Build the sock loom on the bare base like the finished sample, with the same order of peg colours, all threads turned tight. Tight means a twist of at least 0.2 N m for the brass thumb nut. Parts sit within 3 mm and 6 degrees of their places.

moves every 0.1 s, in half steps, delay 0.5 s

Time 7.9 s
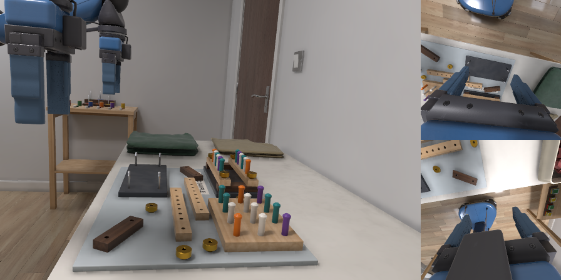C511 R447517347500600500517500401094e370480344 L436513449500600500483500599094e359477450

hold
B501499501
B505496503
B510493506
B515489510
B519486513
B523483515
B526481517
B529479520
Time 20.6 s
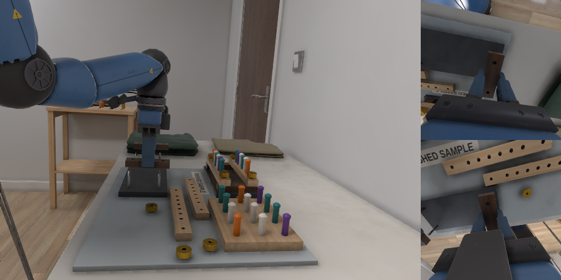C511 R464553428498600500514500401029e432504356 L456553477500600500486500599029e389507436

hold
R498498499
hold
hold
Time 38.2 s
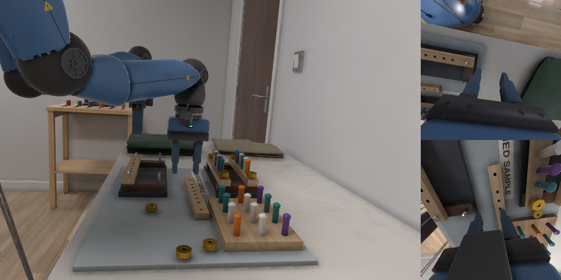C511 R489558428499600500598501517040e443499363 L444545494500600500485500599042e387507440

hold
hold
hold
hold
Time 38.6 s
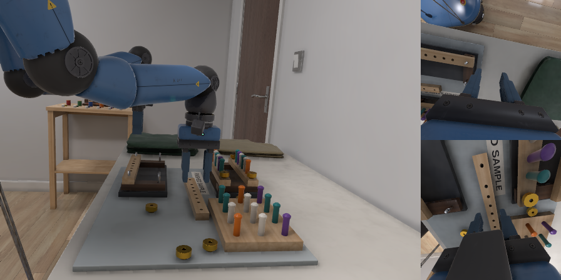C511 R495561425500600500598500517040e445498362 L443545494500600500485500599042e387507440

R498508499
R498518499
R500532500
R501540503
R500536500
R500524500501498498500
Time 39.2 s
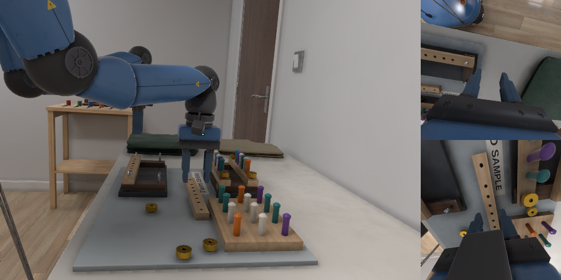C511 R495561425500600500598500517040e445498362 L444545494500600500485500599042e387507440

R500512500
R500504500500500500500
hold
hold
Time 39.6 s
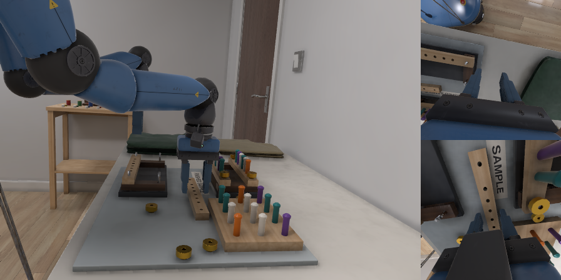C511 R494568425499600500598501517040e446498363 L444545494500600500485500599042e387507440

hold
R500500500500500500460
hold
hold
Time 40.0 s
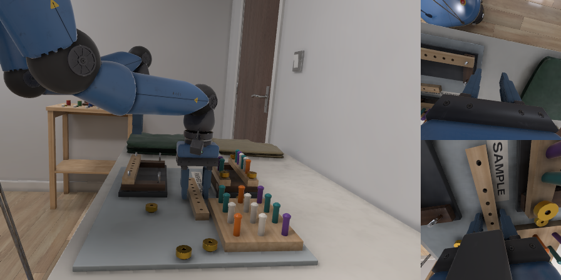C511 R494571425500600500598500518040e446498363 L443545494500600500485500599042e387507440

hold
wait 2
R497492501
R494478501
R483456508
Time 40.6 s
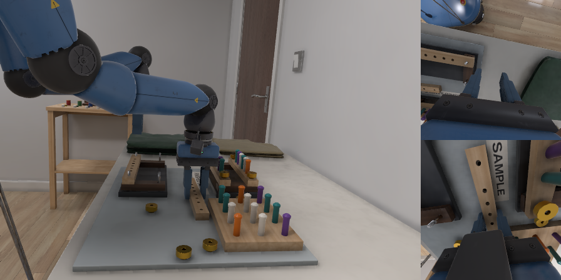C511 R495571425500600500598500518028e446498363 L444545494500600500485500599042e387507440

R466432517500502500500
R451426526
R437440534
R429464539499502502500
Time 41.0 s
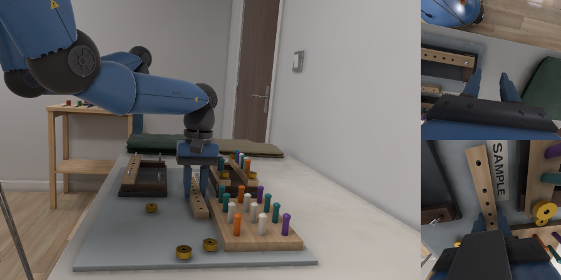C511 R494569425500600500598500518027e445498363 L444545494500600500485500599042e387507440

R427486539
R430496537500502500500
R437500534500502500500
R450500528502502501500
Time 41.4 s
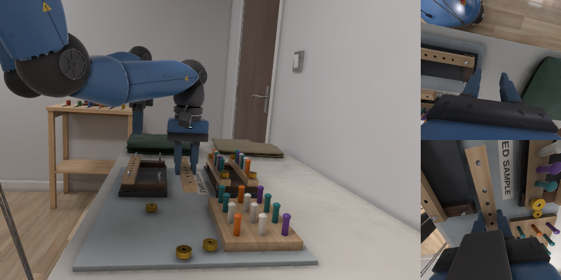C511 R486556430500600500599500517027e442499363 L444545493500600500485500599042e387507440

R465500518502502501500
R479500511
hold
R499500502
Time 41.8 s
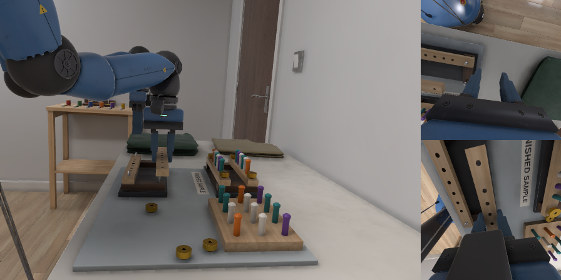C511 R470553438500600500599500516027e437499366 L444545494500600500485500599042e387507440

hold
hold
R498498499
hold
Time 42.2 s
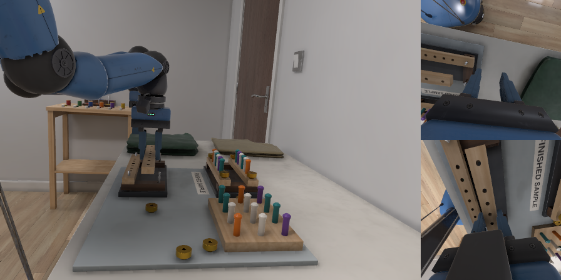C511 R463553442500600500599500515027e434499368 L443545494500600500485500599042e387507440

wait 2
R506498513
R513498529
R517498545
R518498551
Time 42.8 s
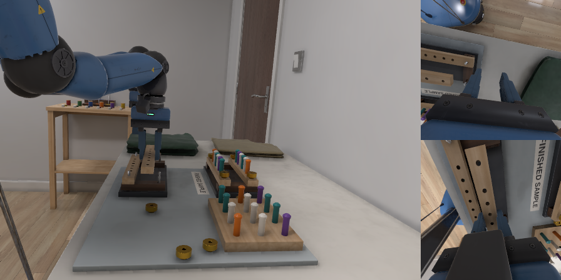C511 R463553442500600500599500515027e434499368 L444545494500600500485500599042e387507440

R515498540
R509502524
R504516509
R501526503
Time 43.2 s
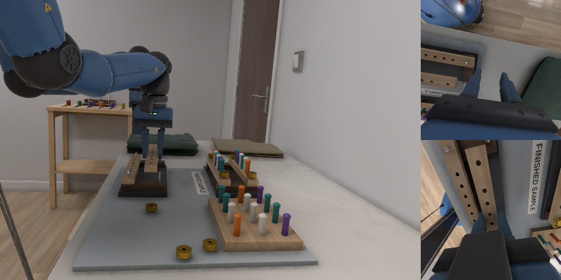C511 R465553446500600500599500514027e436497371 L444545493500600500485500599042e387507440

R500522500
R500510500
hold
hold
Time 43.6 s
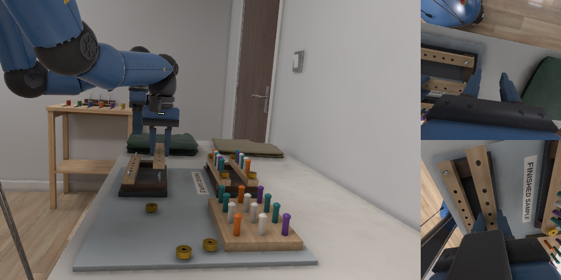C511 R468555454500600500599500515027e439491380 L444546494500600500485500599042e387507440

hold
R499502497
R499506497
R500508500
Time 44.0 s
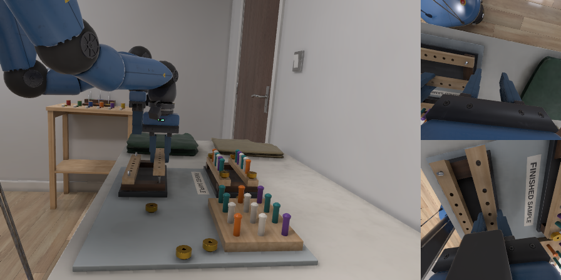C511 R468558454500600500599500515027e439491380 L444545494500600500485500599042e387507440

R500510500
R500510500
R498510499
R498508499
R498508499
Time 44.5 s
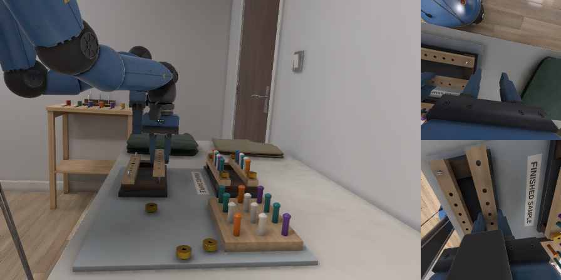C511 R468559454500600500599500515027e439491380 L444545494500600500485500599042e387507440

R498510499
R500510500
R500506500
hold
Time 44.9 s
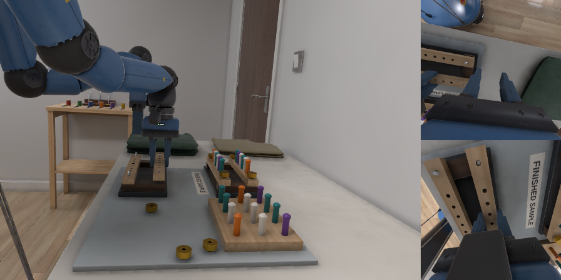C511 R468561454500600500599500515027e439490380 L444545494500600500485500599042e387507440

R498500499
hold
hold
R498500499500500500513 L498498499500500500496
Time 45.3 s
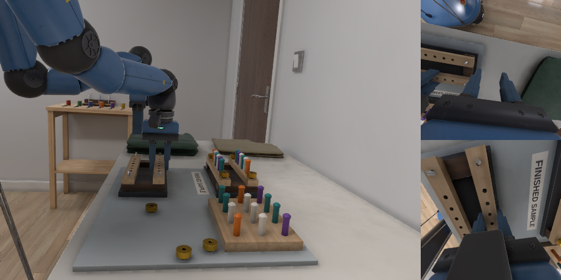C511 R468563454500600500599500515027e439490381 L444545494500600500485500599042e387507440

hold
L500500500
L500500500
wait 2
R502496501
R500490500
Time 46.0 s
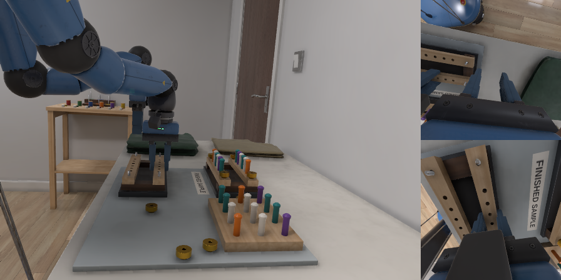C511 R468564454500600500599500515035e439490381 L443545493500600500485500599038e387507440

R500478500 L504500490
R501468498 L510502473
R507460485 L520504449
R518456464 L531506418
